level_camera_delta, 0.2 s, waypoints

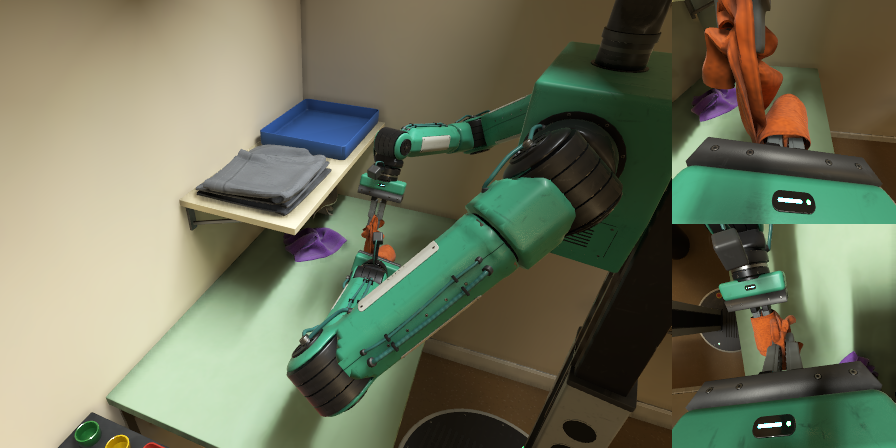R 108 632 929, -19 94 -30, -95 -9 31, 7. L 136 730 918, 26 34 90, 93 16 -33, 4. Base. Camera 953, 1 56 83, 100 -2 0

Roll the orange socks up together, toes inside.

R500500500500500500499 L500500500500500500500 B500500500
